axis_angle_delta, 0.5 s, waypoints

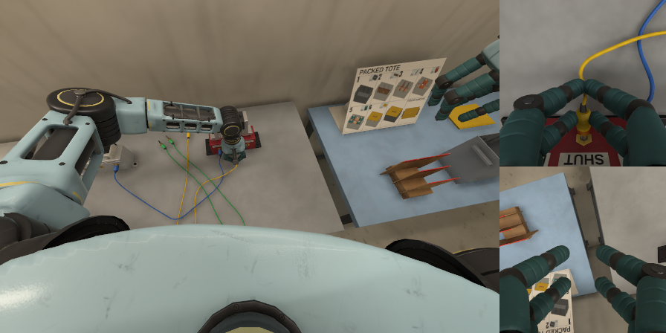R 379 -362 1269, 0 0 -100, 0 100 0, 24, tips 19 -20 131, 19 20 131, -19 20 131, -19 -20 131. L 444 88 901, 3 0 -100, -22 97 0, 0, tips 18 8 131, 19 -5 131, -19 -11 130, -19 13 130. Base. Camera 112 2 1509, 43 3 -90, 7 -100 0

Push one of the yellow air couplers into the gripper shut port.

right position: 0.1 0.0 0.0; rotation: -0.83 0.54 -0.15 0.1; gripper: 2.4; thumb: 0.0 0.1 -0.1; index: 0.0 0.0 0.0; middle: 0.0 0.0 0.0; ring: 0.0 0.0 0.0
left position: 1.8 0.5 0.0; rotation: 0.22 -0.92 0.34 0.4; thumb: 0.0 -3.0 -2.1; index: 0.0 4.2 -3.7; middle: 0.0 3.9 -3.0; ring: 0.0 -3.9 -2.9
base: 0.0 0.0 0.0
